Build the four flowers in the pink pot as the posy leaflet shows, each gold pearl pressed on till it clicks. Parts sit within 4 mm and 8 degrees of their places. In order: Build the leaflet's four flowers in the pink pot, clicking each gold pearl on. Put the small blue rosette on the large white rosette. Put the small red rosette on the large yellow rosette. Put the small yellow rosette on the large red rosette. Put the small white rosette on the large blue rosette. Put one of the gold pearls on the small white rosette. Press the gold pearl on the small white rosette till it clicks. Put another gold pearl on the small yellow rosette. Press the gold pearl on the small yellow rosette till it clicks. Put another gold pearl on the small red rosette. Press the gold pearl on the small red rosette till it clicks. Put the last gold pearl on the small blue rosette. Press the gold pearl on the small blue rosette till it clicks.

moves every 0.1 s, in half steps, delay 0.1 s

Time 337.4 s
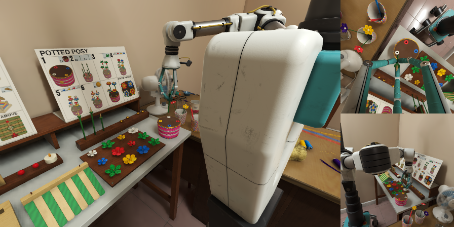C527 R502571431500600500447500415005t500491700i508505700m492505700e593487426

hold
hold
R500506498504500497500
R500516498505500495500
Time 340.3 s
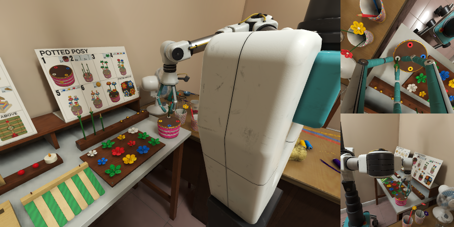C527 R502589432502600503447504416027t500481700i517510700m483510700e589492429

R478396490500498500500
R456396483500496500500e468452492
R421412474500494500500e432452496
R397434466500492500500e403454496
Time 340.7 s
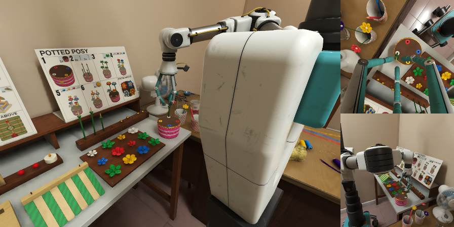C527 R497573430502600503448504415027t500481700i517510700m483510700e584484427

R381454460498488500500e385466496
R375464459498486500500e382474492
R375474459498484500500e381488490
R373480459498482502500e385494485
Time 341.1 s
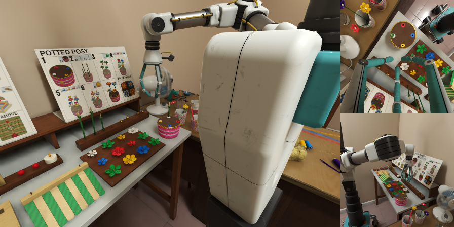C527 R477565424502600502454503411027t500481700i517510700m483510700e563478426

R372488457498480502500e381500480
R372494457498480502500e382508476
R372502457498480502500e384516471
R373514459498482502500e382522465
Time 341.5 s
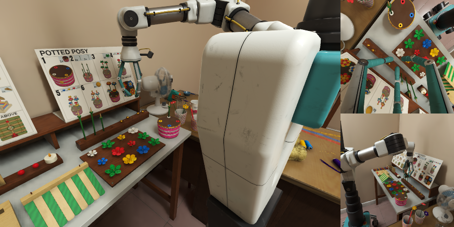C527 R455563418502600501465502407027t500481700i517510700m483510700e542479421

R375526461499484504500
R380540462499486504500
R393562465500488502500
R410580470500492502500e411560464
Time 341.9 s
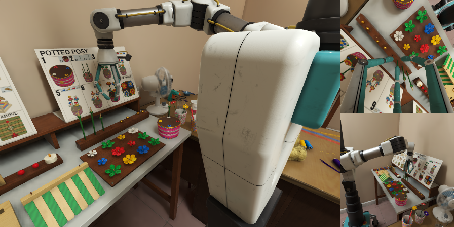C527 R433569411501600500474500404027t500481700i517510700m483510700e522485414

R438588478500494502500e437556474
R465582487
R486554493
hold
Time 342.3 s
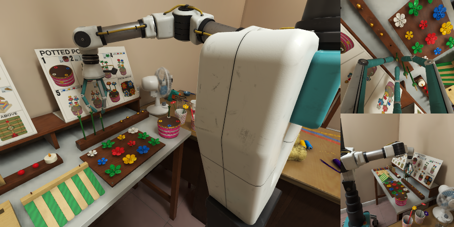C527 R423583408501600500477500403027t500481700i517510700m483510700e513494411

R500506498
R502500498
hold
hold
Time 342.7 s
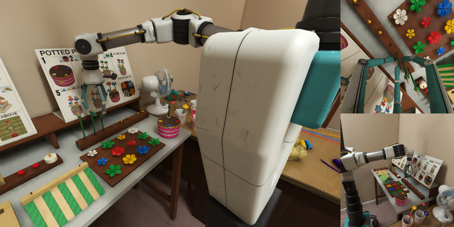C527 R422585408500600500477500403027t500481700i517510700m483510700e513494411

R502516498
R502532500
R502544500
R500540500
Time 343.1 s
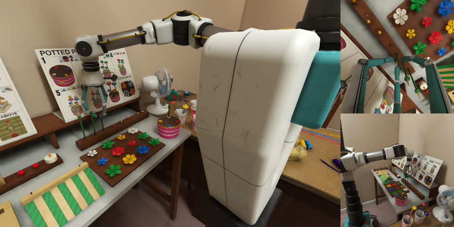C527 R423589408500600500477500403027t500481700i517510700m483510700e513497412

R500532498
R499522496
hold
hold
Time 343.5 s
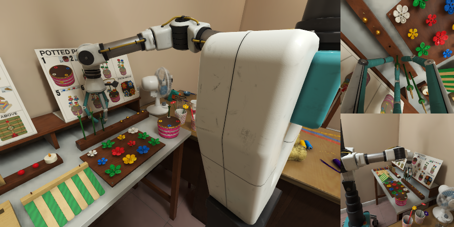C527 R423595408500600500477500403027t500481700i517510700m483510700e512500412

R502500498
Re498500498
hold
hold
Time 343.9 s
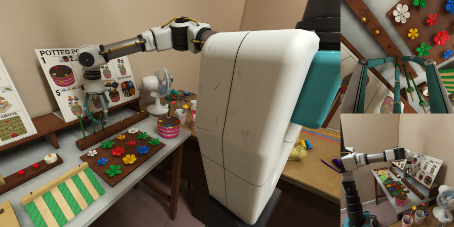C527 R423595409500600500477500403027t500481700i517510700m483510700e512500412

R499498496
Rt500510500i490495500m510495500
hold
Rt500509500
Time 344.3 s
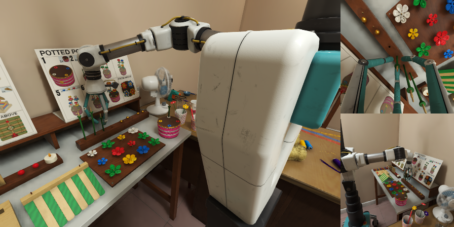C527 R423595408500600500477500403016t500486700i513507700m487507700e512500412

hold
hold
hold
hold
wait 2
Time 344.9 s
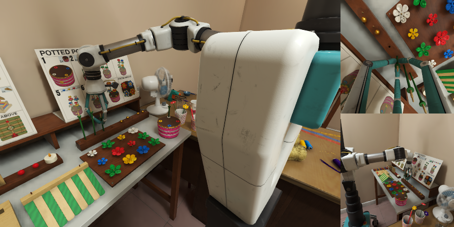C527 R423595408500600500477500403005t500491700i508505700m492505700e512500412

hold
R500464498
R500428498e505466497
R502392498e509446494
R507380496e511440494
R533388501
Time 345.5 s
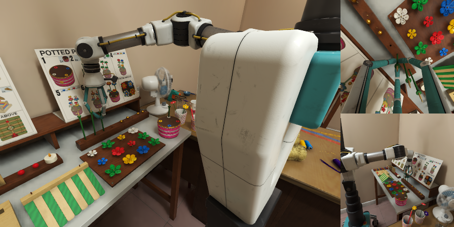C527 R423583409500600500477500403005t500491700i508505700m492505700e514492411

R563404507
R595430513
R614450517e610462546
R625468519500502500500e618466545
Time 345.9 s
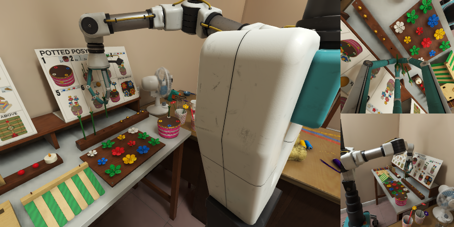C527 R434568410499600500477500403005t500491700i508505700m492505700e528483417

R629478520
R630486518
R630492518
R629498520e622502525
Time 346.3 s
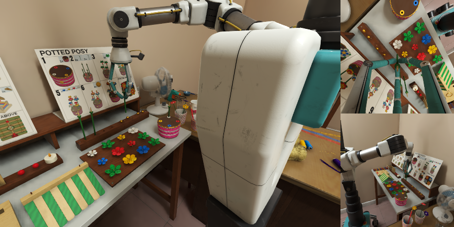C527 R456564414499600501476500403005t500491700i508505700m492505700e551480424

R629502520e622502517
R626508518500502498500
R622518517
R601530514
